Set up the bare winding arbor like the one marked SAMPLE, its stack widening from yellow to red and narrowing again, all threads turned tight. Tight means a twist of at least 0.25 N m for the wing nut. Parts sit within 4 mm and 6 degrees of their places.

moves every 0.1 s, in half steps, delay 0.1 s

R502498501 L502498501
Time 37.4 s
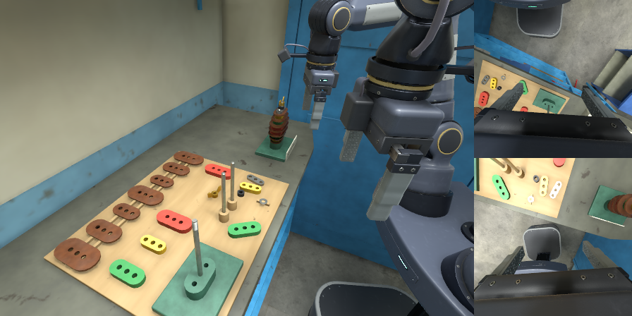C534 R548570401500600500509500600110e621504428 L540555316500600500491500400110e610503281

R506498502 L501502504500506500500
R511498505 L497508512500516500484
R522498510 L493514517500526500500
R534496518 L490516520500532500463
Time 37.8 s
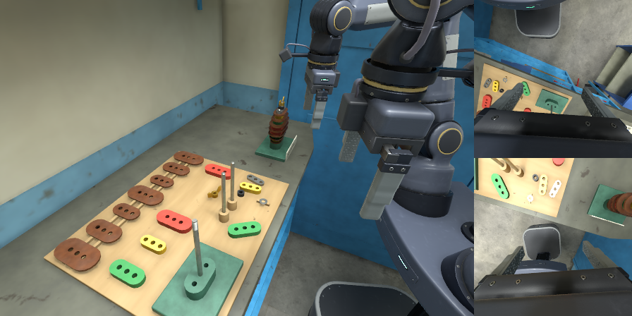C534 R549569402500600500509500600110e622504428 L539556318500600500483500401110e609503281

R545494525 L490516520500534500500
R556494531 L490518522500534500460
R563494535 L490518522499534502500
R569492536 L490516522501534502460
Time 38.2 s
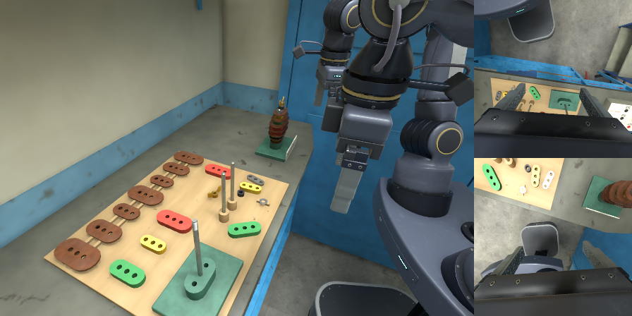C534 R559569408500600500509500600110e633503430 L537560322500600500459500409094e605503283

R576490540 L490516520500536500460
R577492543 L490516520500534500460
R577492543 L490518522500534500472
R579492544 L490518522500534500500
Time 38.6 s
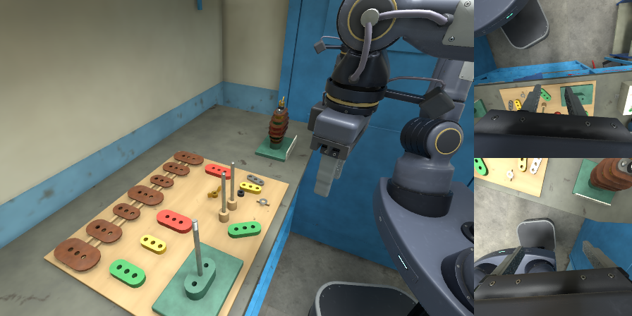C534 R575567417500600500509500600110e650505430 L534564327500600500437500422037e601504286

R579492544 L490518522500536500500
R575492542 L488516521502534501500
R571492537 L488518519502534501500
R565492535 L490518520500534500500
